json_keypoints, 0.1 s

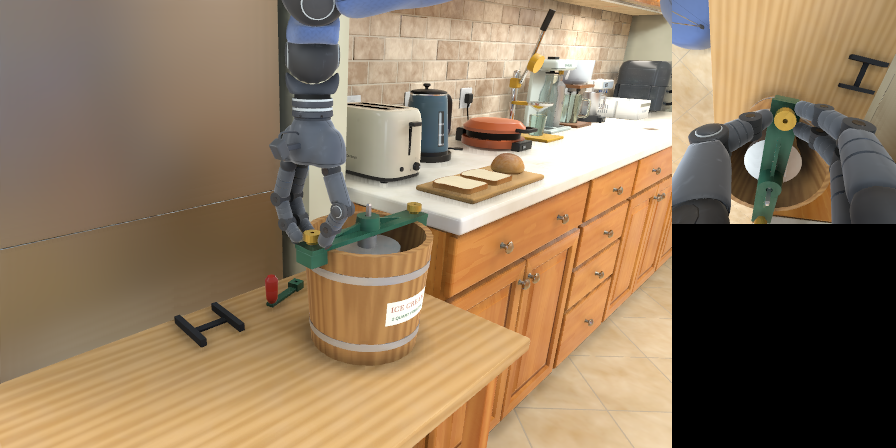R 585 -621 242, -1 1 -100, 95 -31 -1, 26, tips 0 -26 177, 15 23 178, -15 24 178. Base. Camera 290 39 513, 34 -88 -34, -93 -37 2
{"arm": {"points": [586.6, -622.1, 361.7, 563.3, -614.1, 242.0, 607.5, -628.3, 241.5], "thumb": [0.0, -25.8, 176.9], "index": [15.2, 22.8, 177.9], "middle": [-15.2, 23.5, 178.2]}, "base": [0.0, 0.0, 0.000]}

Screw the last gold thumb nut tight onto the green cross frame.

{"arm": {"points": [586.7, -622.2, 362.3, 561.2, -624.6, 242.6, 609.2, -619.1, 242.0], "thumb": [0.0, -26.4, 176.9], "index": [15.2, 23.6, 177.8], "middle": [-15.2, 24.2, 178.1]}}
